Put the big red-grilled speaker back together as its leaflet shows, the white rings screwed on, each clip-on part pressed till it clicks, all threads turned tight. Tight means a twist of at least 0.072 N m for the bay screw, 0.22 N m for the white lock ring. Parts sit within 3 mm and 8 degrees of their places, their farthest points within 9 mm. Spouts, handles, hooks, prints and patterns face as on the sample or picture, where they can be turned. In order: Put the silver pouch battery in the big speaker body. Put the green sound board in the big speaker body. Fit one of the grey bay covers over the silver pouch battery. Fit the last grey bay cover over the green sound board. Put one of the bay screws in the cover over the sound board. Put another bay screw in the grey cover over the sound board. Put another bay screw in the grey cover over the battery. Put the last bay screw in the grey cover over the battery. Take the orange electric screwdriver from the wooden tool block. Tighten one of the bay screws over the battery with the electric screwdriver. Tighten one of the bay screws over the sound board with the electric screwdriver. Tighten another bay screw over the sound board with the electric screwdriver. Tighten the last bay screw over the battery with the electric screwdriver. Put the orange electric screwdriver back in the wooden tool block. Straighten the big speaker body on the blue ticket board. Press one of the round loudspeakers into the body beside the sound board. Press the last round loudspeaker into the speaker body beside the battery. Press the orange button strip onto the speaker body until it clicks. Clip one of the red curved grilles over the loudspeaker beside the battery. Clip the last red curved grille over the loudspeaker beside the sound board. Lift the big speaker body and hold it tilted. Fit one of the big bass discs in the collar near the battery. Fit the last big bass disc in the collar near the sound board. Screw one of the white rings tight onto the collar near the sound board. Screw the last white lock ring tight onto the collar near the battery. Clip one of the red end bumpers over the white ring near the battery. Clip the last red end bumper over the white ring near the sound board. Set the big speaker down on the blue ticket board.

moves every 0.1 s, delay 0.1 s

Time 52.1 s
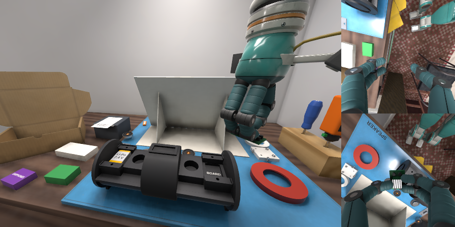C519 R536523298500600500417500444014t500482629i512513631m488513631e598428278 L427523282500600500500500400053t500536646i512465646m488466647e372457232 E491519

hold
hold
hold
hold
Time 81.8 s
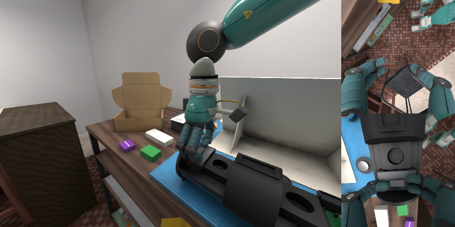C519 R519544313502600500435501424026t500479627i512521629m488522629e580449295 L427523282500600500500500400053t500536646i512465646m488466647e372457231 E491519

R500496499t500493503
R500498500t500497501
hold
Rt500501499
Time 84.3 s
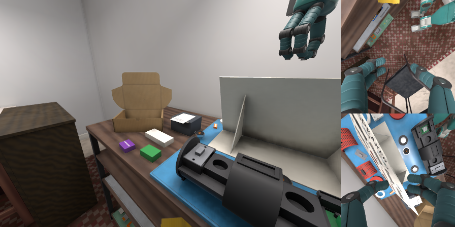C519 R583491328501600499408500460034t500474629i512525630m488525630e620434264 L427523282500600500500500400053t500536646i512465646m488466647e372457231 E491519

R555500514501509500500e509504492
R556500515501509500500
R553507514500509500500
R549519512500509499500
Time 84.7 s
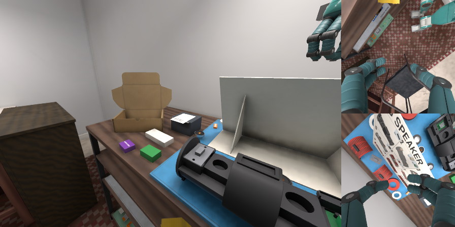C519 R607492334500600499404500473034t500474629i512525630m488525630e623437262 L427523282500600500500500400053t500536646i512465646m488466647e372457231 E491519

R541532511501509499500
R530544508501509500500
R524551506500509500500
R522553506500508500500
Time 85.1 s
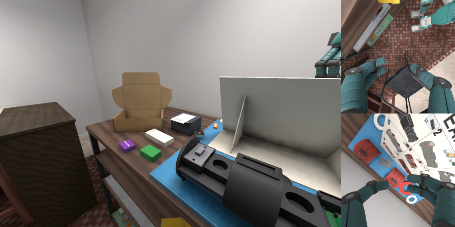C519 R622510338500600499401500486034t500474629i512525630m488525630e624444264 L427523282500600500500500400053t500536646i512465646m488466647e372457231 E491519

R521553506501508500500
R520553505501509500500e497518512
R521553505500509500500
R521553506500508500500
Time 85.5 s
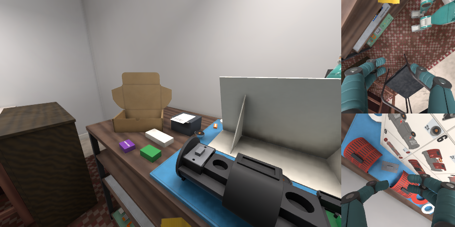C519 R631530340500600499400500498034t500474629i512525630m488525630e624450268 L427523282500600500500500400053t500536646i512465646m488466647e372457231 E491519

R519550505501507500500
R514543504501506499500
R509532502501504499500
R503521501
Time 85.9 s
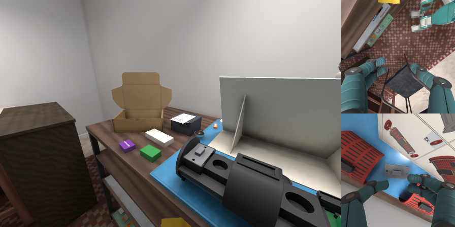C519 R638552342500600499400500508034t500474629i512525630m488525630e620465275 L427523282500600500500500400053t500536646i512465646m488466647e372457231 E491519

R501511500
R500504500500500500500
hold
hold
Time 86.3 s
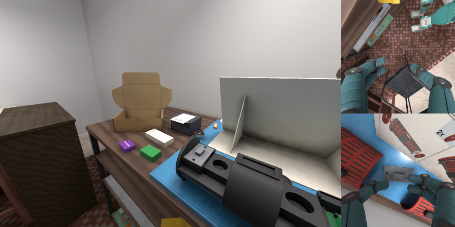C519 R639555342500600500400500508034t500474629i512525630m488525630e620467276 L427523282500600500500500400053t500536646i512465646m488466647e372457231 E491519

hold
R500504500t500501500i500499500m500499500
R500509501500501500500t500503499i500497499m500497499
R499512501t500501500i500499500m500499500
R500512500
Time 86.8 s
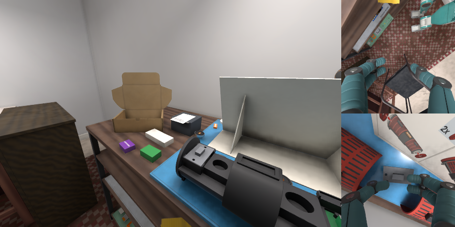C519 R639558342500600500400500509031t500475629i512524630m488524630e619469277 L427523282500600500500500400053t500536646i512465646m488466647e372457231 E491519

R500511500i500501501
R500511500
R500510500
R500509500
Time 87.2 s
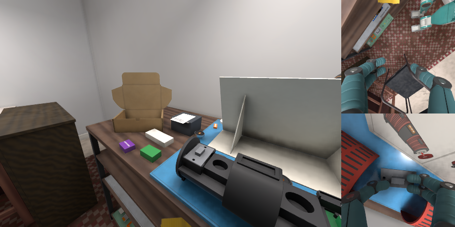C519 R639564342500600500400500509032t500475629i512524631m488524630e618473278 L427523282500600500500500400053t500536646i512465646m488466647e372457231 E491519

R500505500
hold
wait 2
R500501500
R500502500
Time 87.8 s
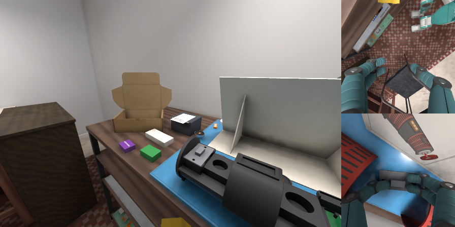C519 R639565342500600500400500509032t500475629i512524631m488524630e618474278 L427523282500600500500500400053t500536646i512465646m488466647e372457231 E491519

R500502500
R500502500
Rt500499500
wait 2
R500502500t500505500i500495500m500496500
hold
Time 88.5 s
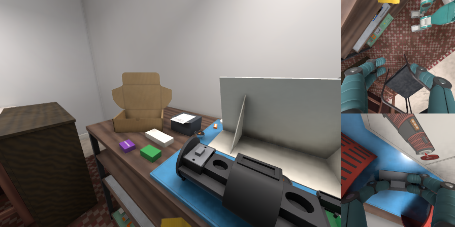C519 R639565342500600500400500509032t500475629i512524630m488524630e617475278 L427523282500600500500500400053t500536646i512465646m488466647e372457231 E491519

Rm500496501
Rt500498501i500496501m500496501
Ri500496501m500496501
R500503499i500495500m500498500
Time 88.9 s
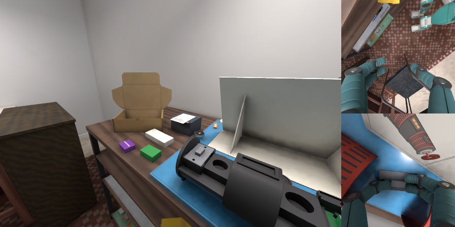C519 R639565342500600500400500509024t500477629i512519631m488519630e617475278 L427523282500600500500500400053t500536646i512465646m488466647e372457231 E491519

Ri500495500m500501500
R501502499i500495500
Ri500495500
Ri500495500
Ri500495500
Ri500495500
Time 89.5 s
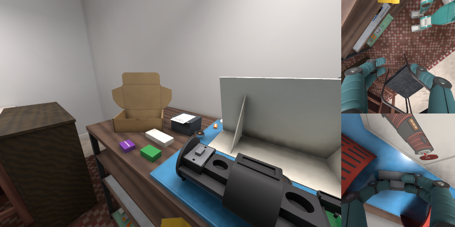C519 R638565342500600500400500509023t500476629i512513631m488519630e617475278 L427523282500600500500500400053t500536646i512465646m488466647e372457231 E491519

Ri500494500
hold
Ri500494499
Ri500494499
Rt500504500i500498499m500499500
Rt500506499i500497498m500498499
Rt500507498m500497499
R501502500
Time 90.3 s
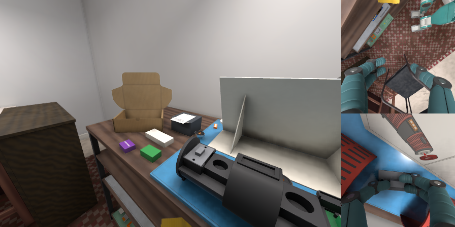C519 R638565342500600500400500509019t500478629i512510631m488519630e617475278 L427523282500600500500500400053t500536646i512465646m488466647e372457231 E491519

Ri500496498m500497499
hold
hold
R500501500500496500500
R500501500500492500500
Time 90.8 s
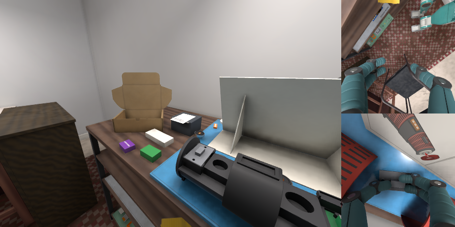C519 R639565342500600500400500507018t500479629i512509630m488518630e617475278 L427523282500600500500500400053t500536646i512465646m488466647e372457231 E491519

R500501500500489500500
R500500500500487500500
R500500500500487500500
R500500500500490500500t500503499i500498499
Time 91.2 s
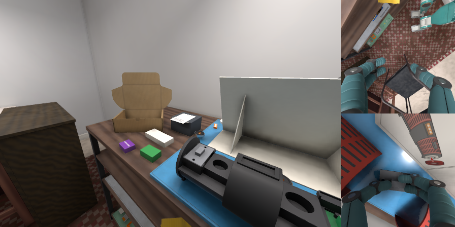C519 R638565342500600500401500489017t500479629i512508630m488519630e618475278 L427523282500600500500500400053t500536646i512465646m488466647e372457231 E491519

R500500500500495500500i500498500
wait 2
Rt500502499i500499499m500498499
Rt500500499i500500499m500499500
Rt500498500i500502500m500502500
Rt500497500i500503500m500503500
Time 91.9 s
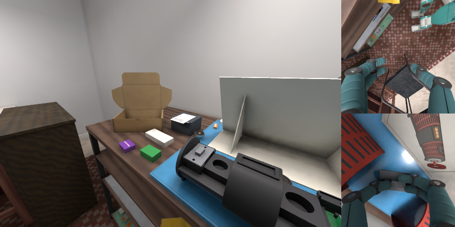C519 R639565342500600500401500484018t500478629i512509630m488519630e618475278 L427523282500600500500500400053t500536646i512465646m488466647e372457231 E491519

Rt500496500i500504500m500504500
Rt500493500i500513500m500508500
Rt500495501i500514500m500505500
Rm500504500
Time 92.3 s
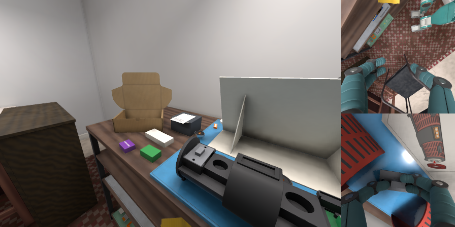C519 R639565342500600500401500484031t500473629i512517631m488525630e618475278 L427523282500600500500500400053t500536646i512465646m488466647e372457231 E491519

hold
Rm500499500
hold
hold
R500499500
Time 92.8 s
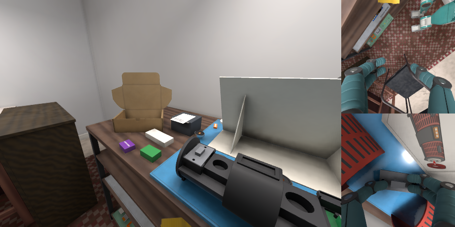C519 R638565342500600500401500484037t500471629i512525631m488526630e618475278 L427523282500600500500500400053t500536646i512465646m488466647e372457231 E491519

R500497500
R500495500500502500500t500501500
R500494500500507500500t500503500
R500494500500510500500
